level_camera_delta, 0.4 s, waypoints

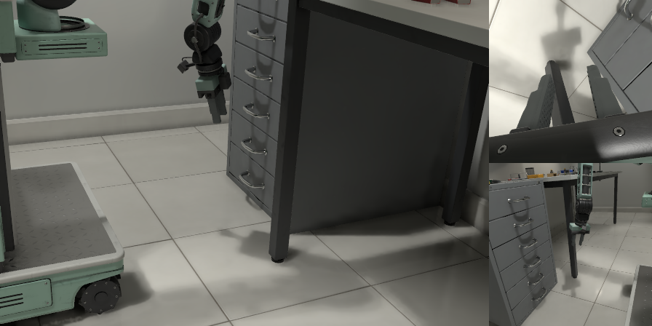R -39 509 1540, 22 97 11, 28 -18 94, 37. Camera 619, 2 39 92, 100 -5 0

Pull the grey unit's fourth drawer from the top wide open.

R515494630521538470500
